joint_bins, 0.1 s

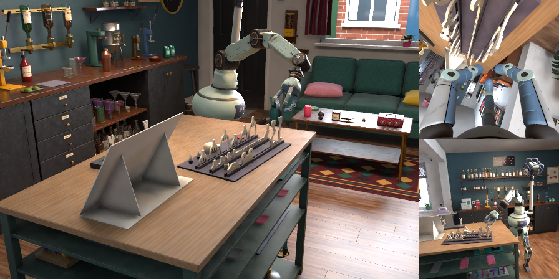R joints 34 55 51 -46 56 -4, 528 -553 190, -9 -70 -71, 99 -12 0, 26, tips 0 -21 146, 18 10 147, -18 11 146. Torso joints 307. Base. Camera 1114 -2412 683, -44 84 -32, 89 46 0

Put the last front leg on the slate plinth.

128 128 129 127 127 129 46 128 128 128 128 128 128 128 128 128 128 128 128 128
